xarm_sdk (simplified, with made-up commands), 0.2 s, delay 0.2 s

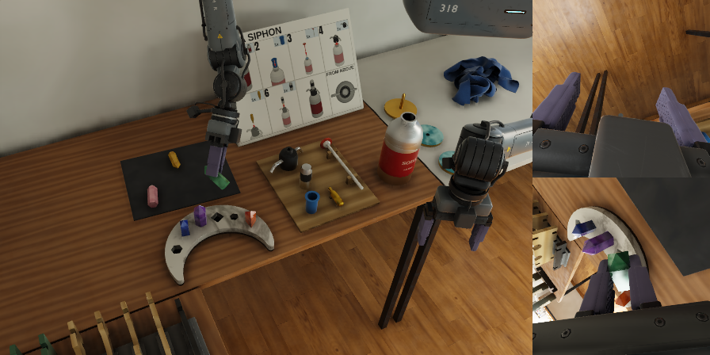R 249 -565 881, 64 -13 -75, -75 11 -66, 21. L 448 -44 940, 12 -3 -99, -1 -100 3, 94. Base. Camera 1109 -351 1781, -69 -7 -72, -10 99 0
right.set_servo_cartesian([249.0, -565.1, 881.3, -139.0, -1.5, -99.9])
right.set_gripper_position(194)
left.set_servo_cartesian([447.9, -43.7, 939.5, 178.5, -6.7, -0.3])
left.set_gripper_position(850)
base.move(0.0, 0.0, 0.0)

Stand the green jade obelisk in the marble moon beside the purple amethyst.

right.set_servo_cartesian([285.4, -554.3, 889.5, -138.1, -24.6, -84.8])
right.set_gripper_position(84)
left.set_servo_cartesian([448.0, -43.6, 939.6, 178.5, -6.7, -0.3])
base.move(0.0, 0.2, 0.0)
